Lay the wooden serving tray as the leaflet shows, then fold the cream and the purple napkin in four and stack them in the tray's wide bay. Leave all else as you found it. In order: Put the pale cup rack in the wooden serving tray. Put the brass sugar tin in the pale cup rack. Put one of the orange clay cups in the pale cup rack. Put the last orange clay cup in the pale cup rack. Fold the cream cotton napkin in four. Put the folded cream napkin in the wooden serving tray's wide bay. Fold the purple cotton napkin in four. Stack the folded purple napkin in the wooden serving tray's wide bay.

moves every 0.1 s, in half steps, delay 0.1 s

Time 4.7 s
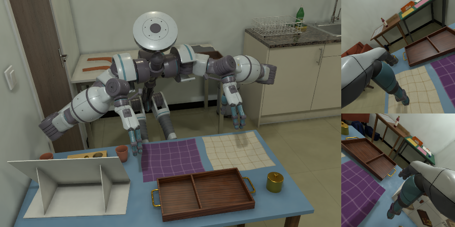C530 R450687515500600499534500406119t521486652i530630654m506630655e344691561 L563679546500600499466500594119t522514652i530370654m506370654e631668647

hold
R500496500 L500498500
R500490500e496486501 L500490500e497506496
R500480500e493472505 L500480500e493506493
R500470500e493460507 L498470500e491498493
R500464502e493456505 L500464502e491486495
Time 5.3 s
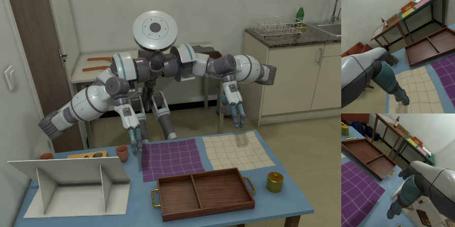C530 R450685515500600499534499406119t521486652i530630654m506630655e344688561 L563677546500600499466500594119t522514652i530370654m506370654e630669646

R500458502e495450505 L500458502e491480495
R500450500e496446503 L500450500e491474493
R500442500498500500500e500444502 L500442500e489470491
R500446500e500448502 L500446500e491470493
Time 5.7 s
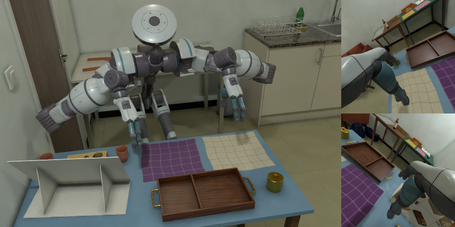C530 R450674516500600499534500406119t521486652i530630654m506630655e343675562 L563667546500600499466500594119t522514652i530370654m506370654e627663644

R500452500e499452504 L500452500498500500500e492468497
R500458500e497452504 L500458500e494468499
R500460500e497456504 L500460500e494470497
R500464500e497460504 L500464500e494472497
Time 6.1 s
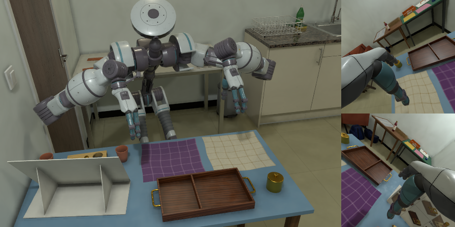C530 R450665516500600499534499406119t521486652i530630654m506630655e343668563 L563658546500600498466501594119t522514652i530370654m506370654e626658644

R500462498e499462504 L500462498e494470497
R500460500e499460504 L500462500e494468499
R500456500e499456504 L500456500e492466497
R500458500e497454506 L500456500e494464499
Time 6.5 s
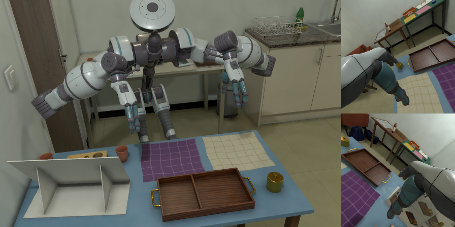C530 R450656516500600499534499406119t521486652i530630654m506630655e343657563 L563649546500600499466501594119t522514652i530370654m506370654e625651643

R500456500e497452506 L500456500e494462501
R500454502e497450506 L498454500e494460501
R500450500e497448506 L500450500e492458499
R500452500e497448508 L500454500e494458503
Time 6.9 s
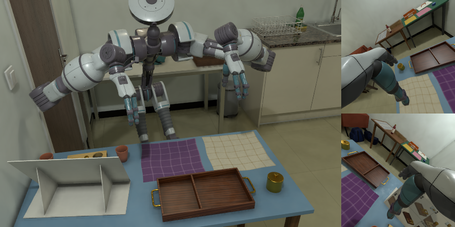C530 R450646516500600499534499406119t521486652i530630654m506630655e342646564 L562639546500600498466501594119t522514652i530370654m506370654e623642643

R500450500e497446508 L500450502e494456503
R500452500498500500500e495446509 L500452502498500498500e493456505
R500452500e497448510 L500452502e493456505
R500454502e497448510 L500456500e491458505
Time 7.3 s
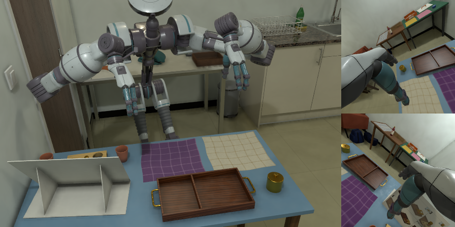C530 R450636516500600498534498406119t521486652i530630654m506630655e342635566 L563629547500600498466502594119t522514652i530370654m506370654e622633644

R500452502e496446512 L500452500e491456507
R500456500e496446514 L500456500e491456509
R500454500e496444516 L500454502e491454511
R500454500e496444516 L500454502e489454511
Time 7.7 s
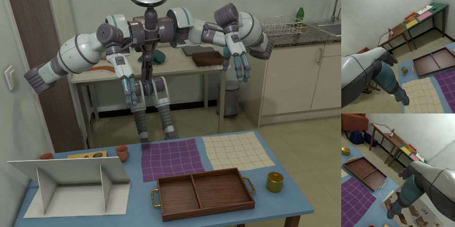C530 R450627516500600498534498406119t521486652i530630654m506630655e341624568 L563619547501600498466502594119t522514652i530370654m506370654e620624646

R500456502e496444518 L498456500e488456513
R500460502e495446520 L498458500e486458514
R500462500e497446522 L500462500e484460516
R500468498e497448524 L500468500e481462520
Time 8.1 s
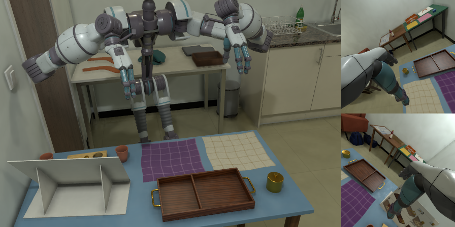C530 R450618516500600498534498406119t521486652i530630654m506630655e341612572 L562610547501600498466502594119t522514652i530370654m506370654e617615648

R500478498e497452526 L500480498502500500500e481466522
R500490500502500500500e497468520 L500490498e484482514
R500500498e501484510 L503500496e487500506
R500512498502500500500 L503512496502500502500e492516499
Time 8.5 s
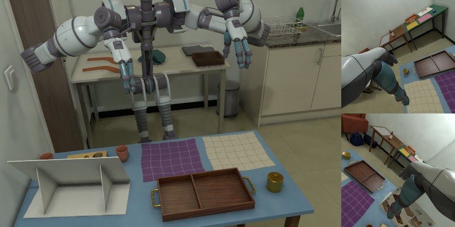C530 R450613516500600499534499406119t521486652i530630654m506630655e341606576 L562606547500600499466501594119t522514652i530370654m506370654e613611651

L501502496
hold
hold
R500492502 L499492504
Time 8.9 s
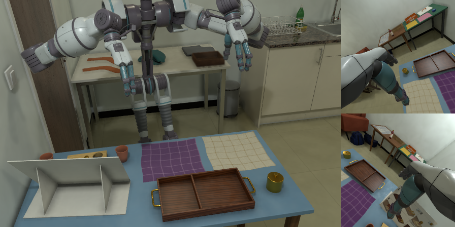C530 R450615515500600500534500406119t521486652i530630654m506630655e341606576 L563608546499600500466500594119t522514652i530370654m506370654e613612651

R500494500500500500500 B500501501
B502505506
B505511513
R506498501 B507519522
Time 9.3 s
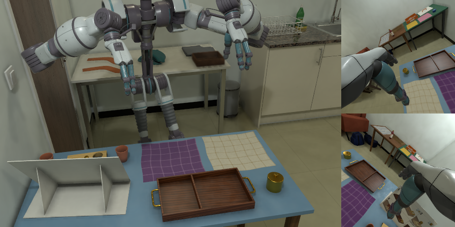C530 R452615515500600500535500406119t521486652i530630654m506630655e345606574 L564607547500600499465500594119t522514652i530370654m506370654e616612654

L510500499500500500500 B509525529
B511531535
B513534539
B513536541
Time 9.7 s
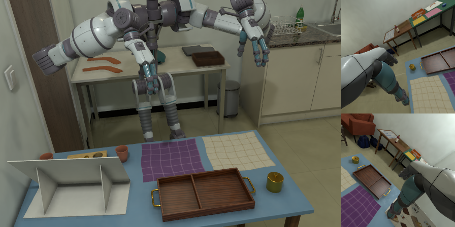C530 R480615516500600500543500410119t521486652i530630654m506630655e369606564 L589607557500600500457500590119t522514652i530370654m506370654e631612668

B513536542
B513536541
B513534539
B511530535
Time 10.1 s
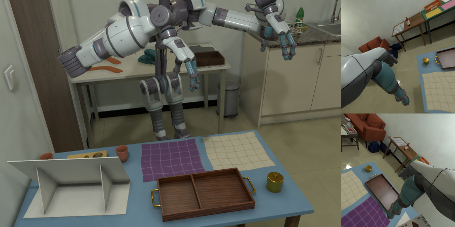C530 R517615519500600500554500416119t521486652i530630654m506630655e401606554 L620608573500600500447500585119t522514652i530370654m506370654e648612689

L497498501 B509525529
B507519522
B505512514
hold
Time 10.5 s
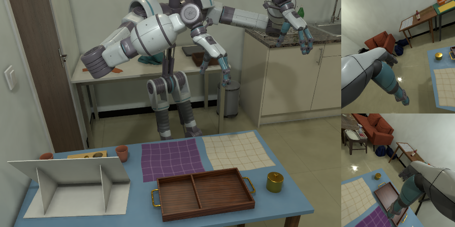C530 R541615525499600499560500420119t521486652i530630654m506630655e420606550 L640608587499600499440500580119t522514652i530370654m506370654e657612702

hold
R493500497
hold
hold
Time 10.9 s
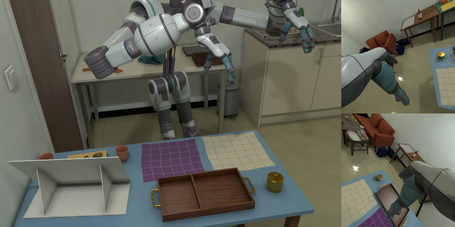C530 R541615525500600499560500420119t521486652i530630654m506630655e420606550 L640607587500600499440500580119t522514652i530370654m506370654e657612702

hold
hold
hold
hold
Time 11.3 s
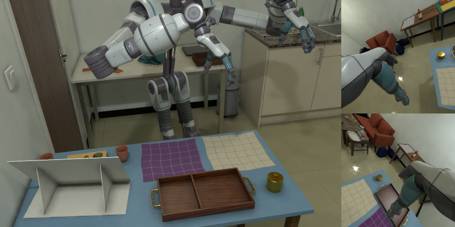C530 R542615525500600499560500420119t521486652i530630654m506630655e420606550 L640608587500600499440500580119t522514652i530370654m506370654e657612702

R498500499 L498500499 E498500
E482504
E452511
E417518
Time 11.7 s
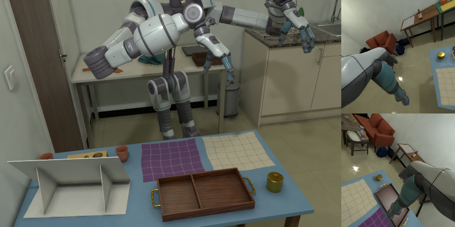C530 R541615525500600499560500420119t521486652i530630654m506630655e419606550 L640608587500600500440500580119t522514652i530370654m506370654e657612702

E390524
E379527
E388525
E416519
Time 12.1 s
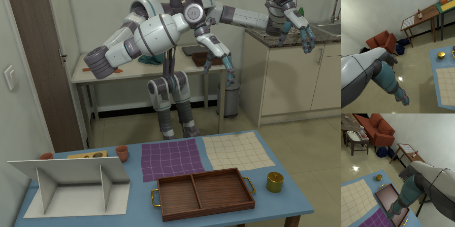C530 R542615525500600499560500420119t521486652i530630654m506630655e420606550 L640608587500600499440500580119t522514652i530370654m506370654e657612702

hold
hold
hold
hold
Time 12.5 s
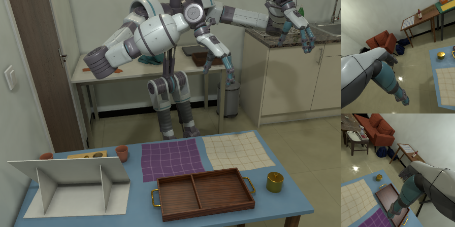C530 R542615525500600499560500420119t521486652i530630654m506630655e420606550 L640608587500600499440500580119t522514652i530370654m506370654e657612702

hold
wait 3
R501500502
R503502505503500497500
R508504508505498497500
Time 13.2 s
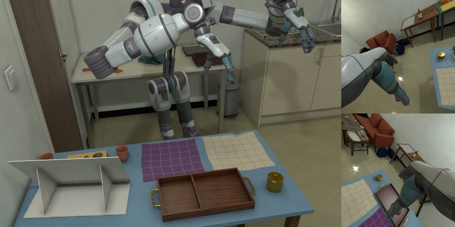C530 R542615525501600500560500420119t521486652i530630654m506630655e419606550 L640607587500600499440500580119t522514652i530370654m506370654e657612702

R511506511507498494500
R516508514510498491500
R520510520512498491500
R523510523513496488500
